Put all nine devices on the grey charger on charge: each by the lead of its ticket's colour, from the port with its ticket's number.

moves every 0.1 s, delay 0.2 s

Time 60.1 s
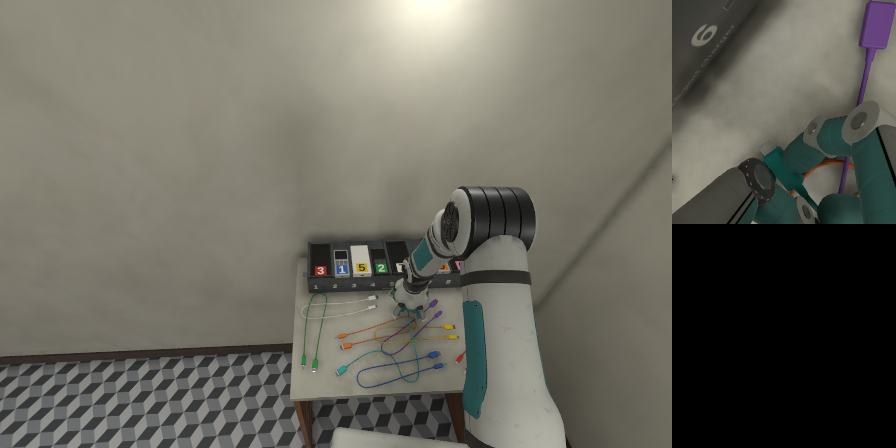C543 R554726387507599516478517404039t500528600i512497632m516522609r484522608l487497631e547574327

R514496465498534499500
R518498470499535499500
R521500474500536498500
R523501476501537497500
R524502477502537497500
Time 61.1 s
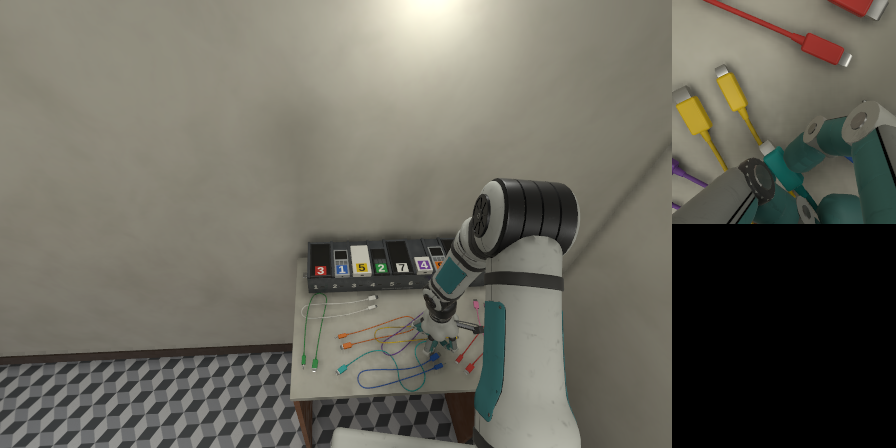C543 R576727357523597498403523495039t500528600i512497631m516522609r484522608l487497631e557571324

R510510499501510498500
hold
hold
hold
hold
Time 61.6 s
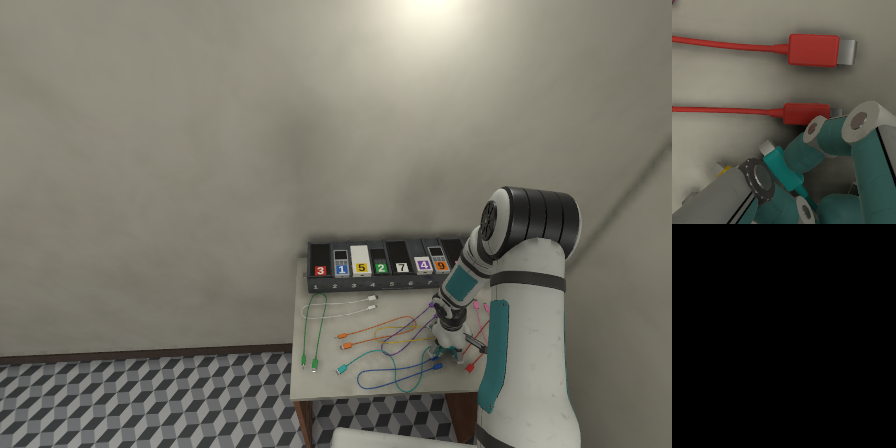C543 R583732355525597495406526520039t500528600i512497632m516522608r484522608l487497631e560575326

hold
hold
hold
R499500499
hold
hold
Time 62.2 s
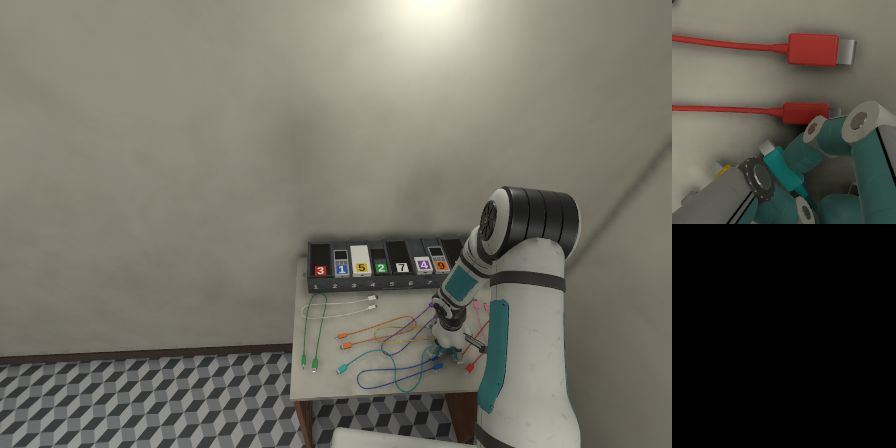C543 R583732355525597495405526520039t500528600i512497632m516522608r484522608l487497631e559575326

hold
hold
Ri496500498l504501498
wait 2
Ri501500500l499500500
hold
